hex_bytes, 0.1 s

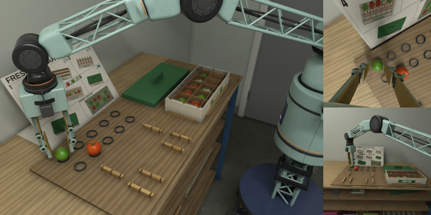R -340 625 650, 0 100 0, 92 0 39, 57. Base. Camera 695, 0 58 82, 100 -1 0

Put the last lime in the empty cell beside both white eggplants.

800800800800800800D0C800800800
